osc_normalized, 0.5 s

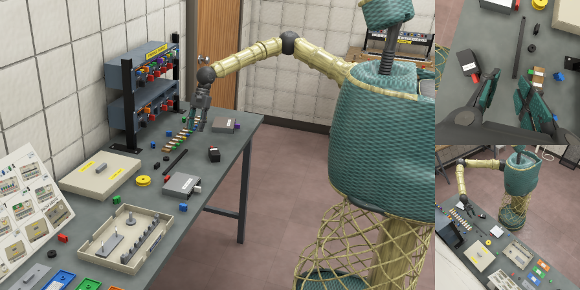R 791 -29 998, 3 41 -91, 100 -8 0, 38. Base. Camera 83 1638 1851, 30 -83 -46, -93 -35 4

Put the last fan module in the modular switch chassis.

[-0.253, -0.030, -0.105, -0.037, -0.008, 0.576, 0.33, 0.000, 0.000, 0.000]
